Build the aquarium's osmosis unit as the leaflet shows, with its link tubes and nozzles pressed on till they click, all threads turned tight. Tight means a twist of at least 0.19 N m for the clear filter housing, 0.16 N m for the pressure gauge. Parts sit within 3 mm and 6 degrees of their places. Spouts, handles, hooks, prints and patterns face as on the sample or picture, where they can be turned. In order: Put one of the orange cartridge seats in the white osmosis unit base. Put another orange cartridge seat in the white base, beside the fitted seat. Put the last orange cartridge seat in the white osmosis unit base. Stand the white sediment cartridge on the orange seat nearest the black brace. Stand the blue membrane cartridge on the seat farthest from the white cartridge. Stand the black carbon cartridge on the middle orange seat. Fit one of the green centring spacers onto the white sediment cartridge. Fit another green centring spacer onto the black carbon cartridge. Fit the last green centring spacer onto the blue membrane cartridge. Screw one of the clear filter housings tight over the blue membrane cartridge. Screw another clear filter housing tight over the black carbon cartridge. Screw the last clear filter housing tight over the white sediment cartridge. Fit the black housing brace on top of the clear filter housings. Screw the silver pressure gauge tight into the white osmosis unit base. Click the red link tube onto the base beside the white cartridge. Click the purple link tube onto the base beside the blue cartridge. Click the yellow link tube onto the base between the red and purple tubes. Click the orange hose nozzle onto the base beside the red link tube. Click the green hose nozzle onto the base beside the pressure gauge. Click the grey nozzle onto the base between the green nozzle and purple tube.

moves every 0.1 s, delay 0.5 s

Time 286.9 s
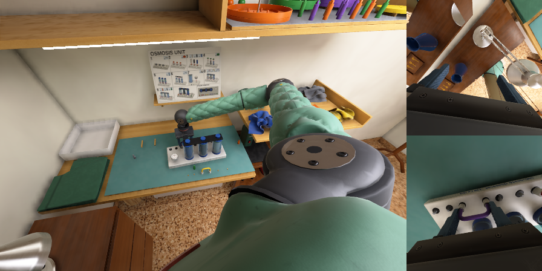C546 R471694411502600491597500525066e584589396 L339585219501600500573499568110e361520095 E457546

R502516499499500500504
R502515499
R502511499
R502506499
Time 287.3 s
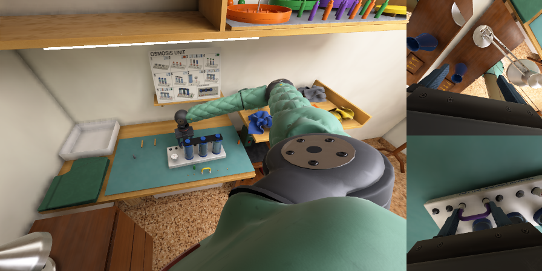C546 R470695412502600492597500525067e583589397 L338586220501600500573499568110e361521096 E457546

R502501499
R502497499
hold
hold
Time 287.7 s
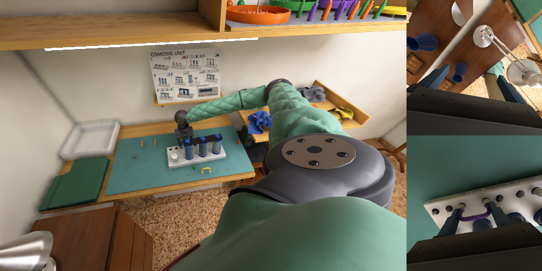C546 R470695412502600491597500525066e582589398 L338586220501600500573499568110e360522097 E457546

R501496499501500500511
hold
hold
hold
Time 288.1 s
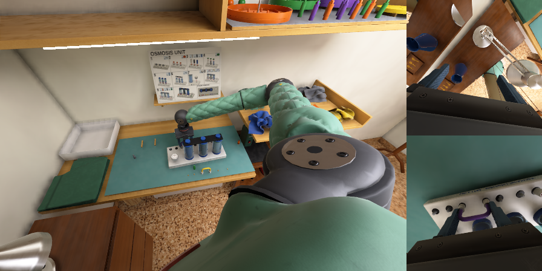C547 R471695410502600491597500525067e584588395 L339586219501600500573500568110e362520095 E457546

R501500500
hold
hold
hold
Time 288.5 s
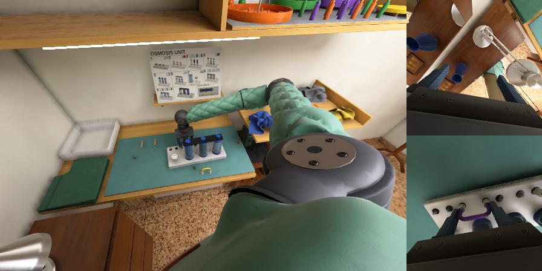C546 R471694410502600492597500525078e584588396 L339585219501600500573500568110e362520095 E457546

hold
R501489499
R501477499
R502463498
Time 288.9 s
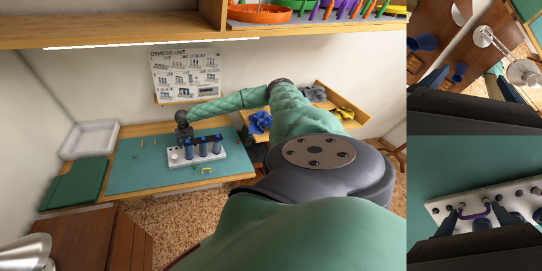C546 R471695411502600492597500525078e584588396 L339586219501600500573499568110e362520095 E457546

R504453496
R508450491e513480500
R511450487499499501500e514479499
R514458482500493501500
